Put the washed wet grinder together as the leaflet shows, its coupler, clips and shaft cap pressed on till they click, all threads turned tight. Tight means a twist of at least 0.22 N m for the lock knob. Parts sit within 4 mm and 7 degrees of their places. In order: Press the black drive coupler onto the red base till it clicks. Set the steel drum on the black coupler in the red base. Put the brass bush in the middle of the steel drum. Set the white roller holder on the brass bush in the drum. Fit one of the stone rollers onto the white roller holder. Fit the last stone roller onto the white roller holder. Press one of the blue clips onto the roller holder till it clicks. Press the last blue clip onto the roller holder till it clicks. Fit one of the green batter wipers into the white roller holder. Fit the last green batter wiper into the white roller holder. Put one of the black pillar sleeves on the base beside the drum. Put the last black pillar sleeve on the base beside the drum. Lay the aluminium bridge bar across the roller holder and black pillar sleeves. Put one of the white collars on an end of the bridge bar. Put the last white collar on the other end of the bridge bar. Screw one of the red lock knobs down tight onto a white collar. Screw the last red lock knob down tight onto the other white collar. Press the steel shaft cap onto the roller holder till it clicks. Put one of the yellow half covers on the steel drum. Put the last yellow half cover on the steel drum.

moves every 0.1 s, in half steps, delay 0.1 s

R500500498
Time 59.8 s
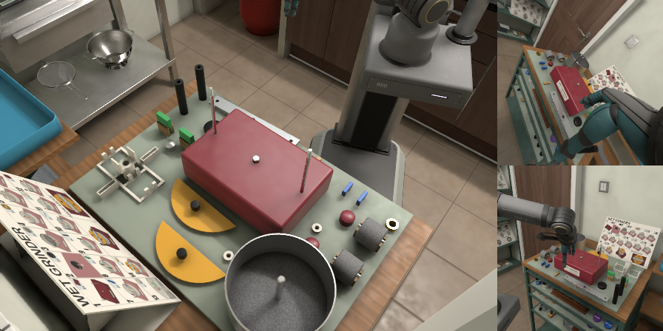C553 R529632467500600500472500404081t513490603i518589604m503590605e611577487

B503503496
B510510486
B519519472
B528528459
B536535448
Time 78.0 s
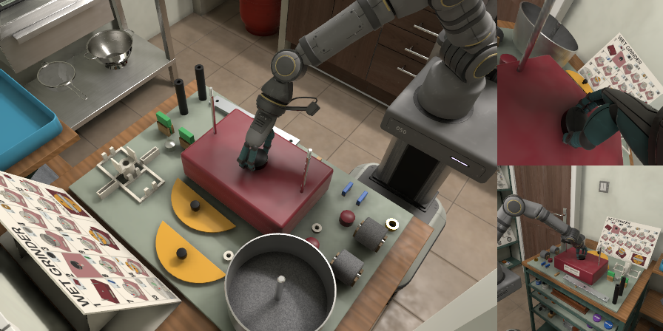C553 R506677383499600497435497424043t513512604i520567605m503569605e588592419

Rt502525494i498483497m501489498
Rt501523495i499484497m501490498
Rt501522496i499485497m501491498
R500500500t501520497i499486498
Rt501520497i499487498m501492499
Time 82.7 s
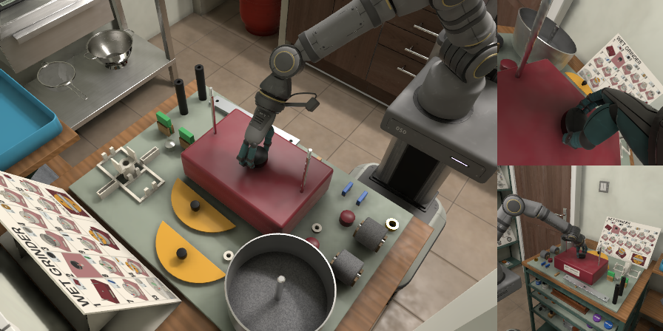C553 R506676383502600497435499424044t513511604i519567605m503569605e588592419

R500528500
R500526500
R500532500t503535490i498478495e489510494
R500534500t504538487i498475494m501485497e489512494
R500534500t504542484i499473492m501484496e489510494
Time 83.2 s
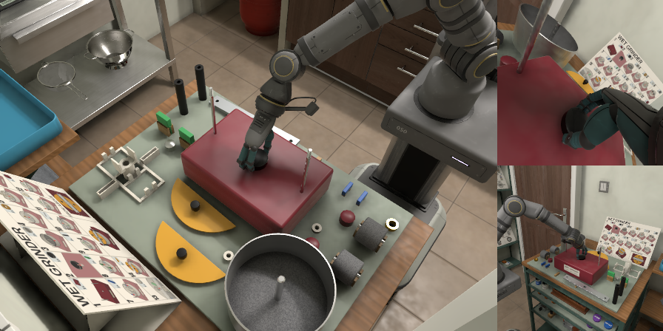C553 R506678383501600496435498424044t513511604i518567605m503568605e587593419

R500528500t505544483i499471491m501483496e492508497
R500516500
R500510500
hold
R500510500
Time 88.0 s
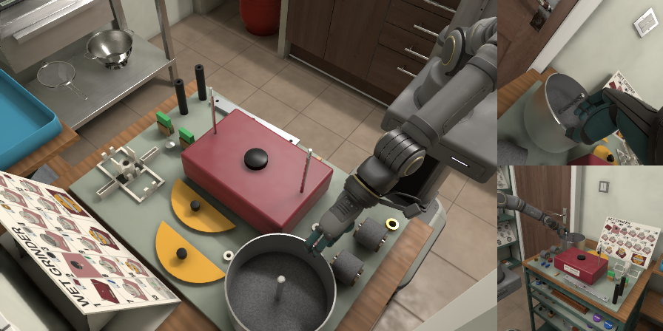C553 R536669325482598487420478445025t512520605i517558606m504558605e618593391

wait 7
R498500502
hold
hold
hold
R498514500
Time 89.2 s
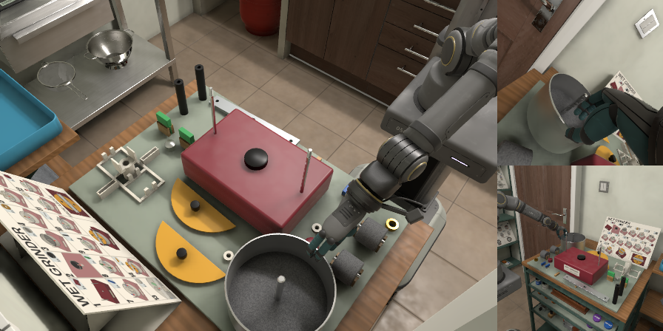C553 R536670324482597487420477445026t512520605i517558606m504558605e619594390

R496532499
R496552499
R496562499
R498568502
R500566502
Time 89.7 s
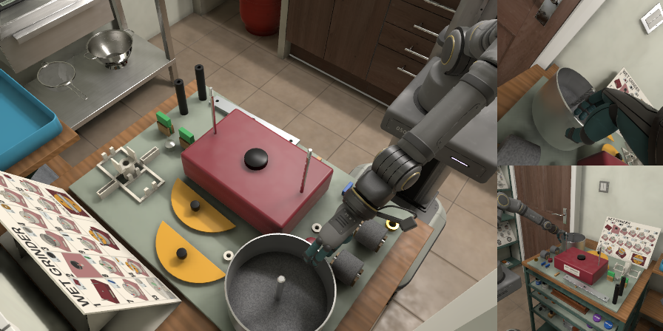C553 R536679324481597487420477445026t512520605i517558606m504558605e615596388

R500556502
R500540500
R500524500
R500510500
hold
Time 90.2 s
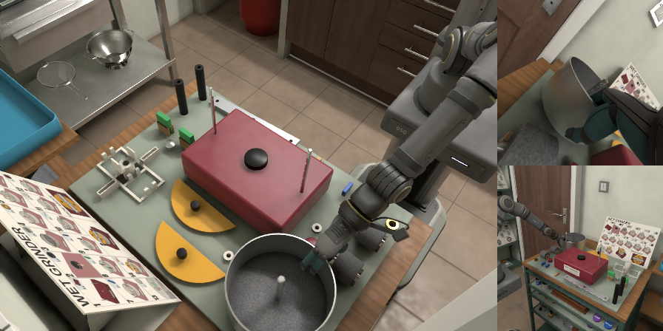C553 R536687324481597487420477445026t512520605i517558606m504558605e612599386

Rt500505500i500495500m500497500
Rt500507500i500493500m500495500
Ri500493500m500495500
Rt500506500i500493500m500495500
Rt500506500i500493500m500495500
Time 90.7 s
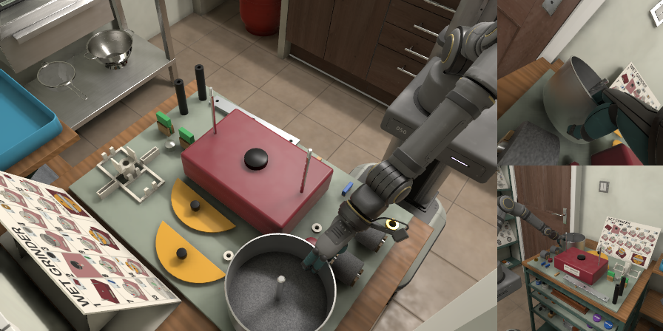C553 R536687324482597487420477445013t512527605i517551606m504553605e612599386

Rt500506500i500493500m500495500
Rt500506500i500493499m500494500
Rt500501500m500494500
Rt500500499m500494500
Rt501511497i500494498m500498499
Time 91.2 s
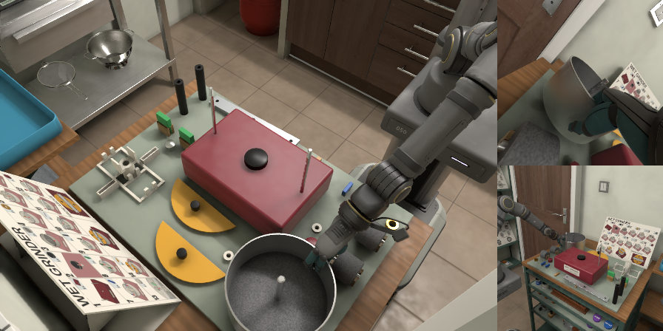C553 R536687324482597487420477445002t512530606i518544606m504546606e612599386

R498498500500500498500t503527488i499484492m500494495
R494490499503500496500t506539477i497475485m500490492
R491480494505500493500t507541472i497471482m501488492
R483468491508500489500t506540473
R480458487511500484500
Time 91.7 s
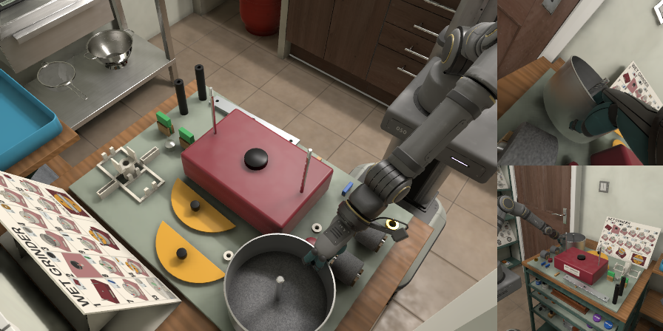C553 R536686324484598489419481444000t513533605i518543605m501544604e612599386

R476454484513500482500t506540473e502516486
R475452482513500482500
R473454481513500482500
R471454479513500482500
R471454481511500484500
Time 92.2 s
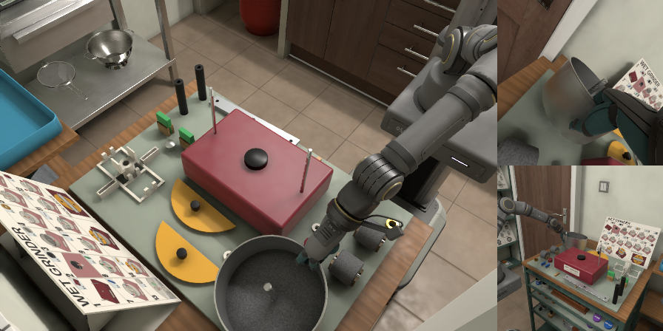C553 R532679321498600498418497443000t513532605i518542605m501543604e611603383

R471454481510500485500
R469452479508500487500
R469450479508500487500
R473450481506500491500
R478452486503498494500
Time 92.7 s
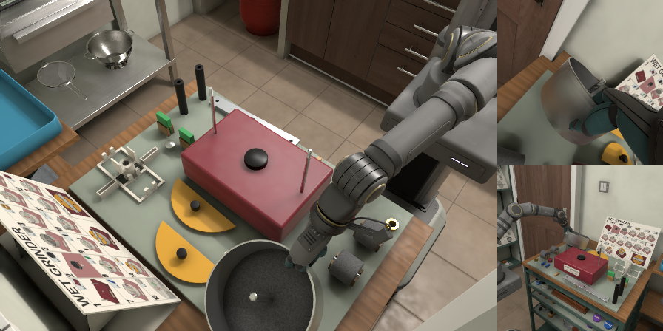C553 R527672318511599508418514444000t512532605i518542605m501543604e603610381

R485450492500498498500
R493446495
R495438495
R496444497i497475484m504486492
R496458499
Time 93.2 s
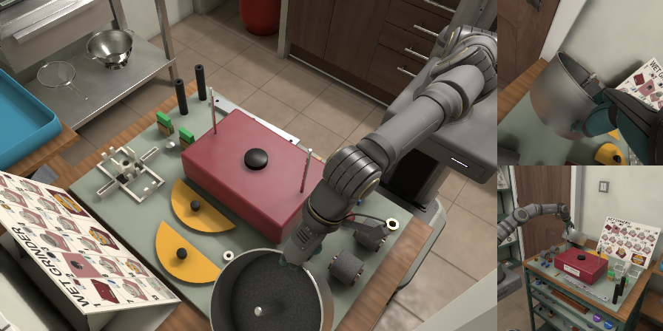C553 R525663317516598512419519444000t508532604i518540605m501546605e595616382

R496472499
hold
R498484498
hold
Rt511541472
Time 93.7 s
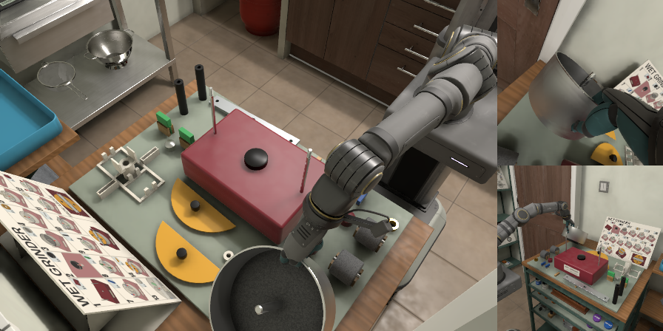C553 R525662317515598512419519444000t508532604i518540605m502545605e594616382

R497482504
R494476509
R490468523
R486466538t512542472
R480464558
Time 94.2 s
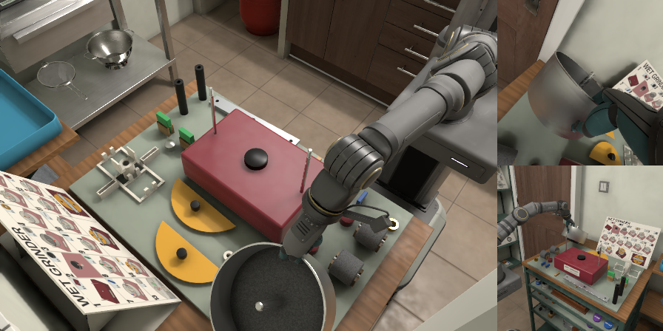C553 R524660319515598512419519444000t508532604i518540604m502546605e595615383

R476466573493498505500
R470466584
R467466588495496503500
R465466590496494501500
R461466589498492500500t513542472m503485491
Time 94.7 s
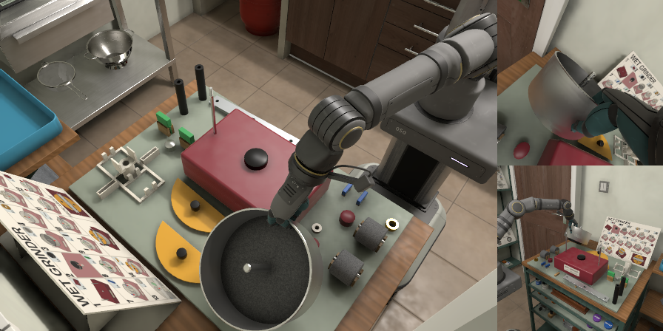C553 R519656334515598512420519443000t509532604i518540605m502545605e597605388

R457464588498492500500
R456460586500490500500
R456458586500490500500
R456454584500490500500
R458452584498492500500
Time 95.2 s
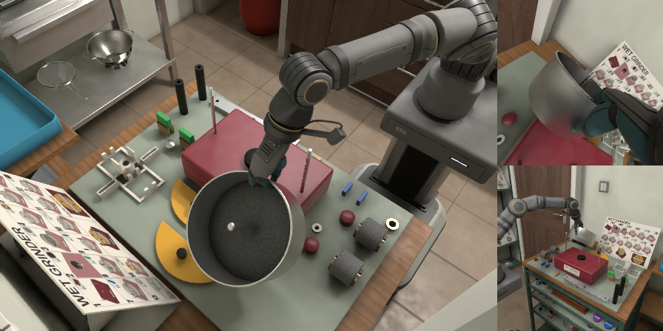C553 R510650353517597517425524438000t509532604i518540605m502545605e591601397

R462450585498492500500
R470450586498494500500
R476450587
R484450589496496501500t513542471
R489452589
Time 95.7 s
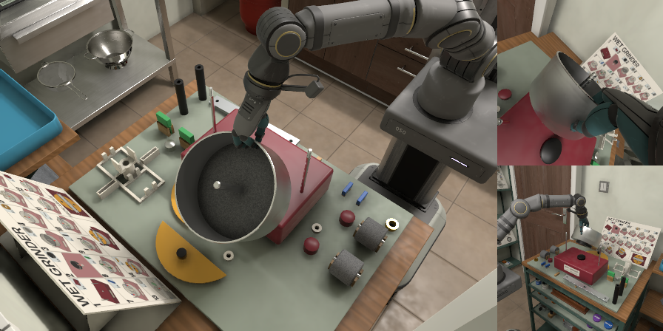C553 R504642371519596519428527436000t510532604i518540605m502545605e587600404

R494456584e508474528
R498464575e511476522
R500474561e511480518
R503486545e511480518
R501490529t513542471i498474484e510484514
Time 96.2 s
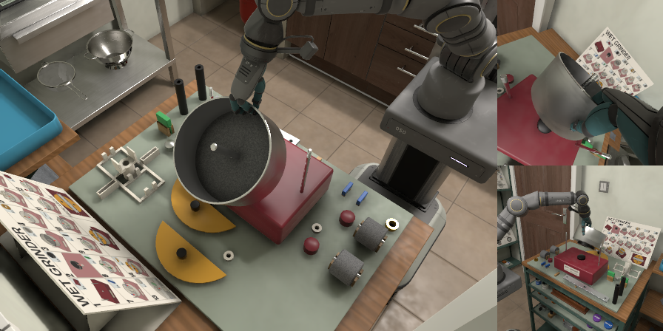C553 R503638385519596520429527435000t510532605i518541605m503545605e588596408

R502492514e507488507
R501490506e505492505
Re503494505
R502488502493500505500
hold
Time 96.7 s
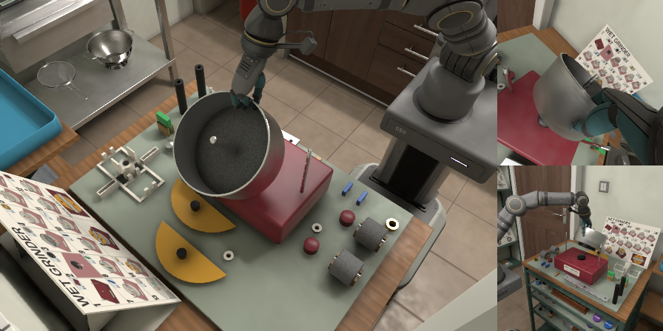C553 R504638387519596520429527435000t511532605i517541605m503545605e589595409

hold
R500488498493500505500
hold
hold
R502494500
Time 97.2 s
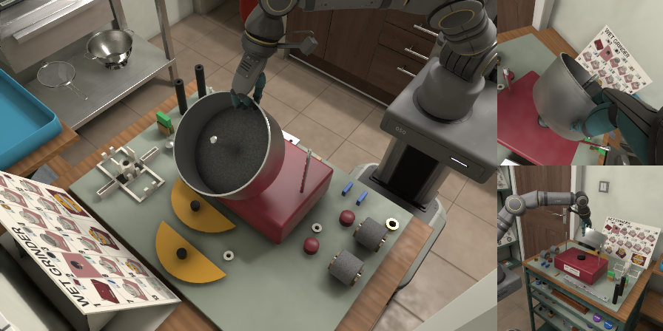C553 R504638387518596519428526435000t511532605i517541605m503545605e589595409

R502502500495500503500
R504510501
R504514501496500501500
R504514499496500501500
R504514499498500502500
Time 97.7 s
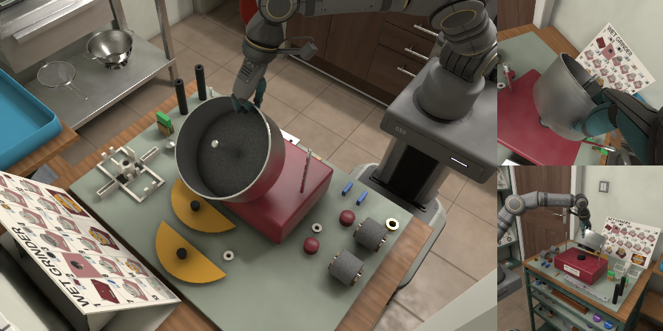C553 R504642387519596520429527436000t511532605i517541605m503545605e589595409

R504512499498500502500
R504508499
R504502501
hold
hold
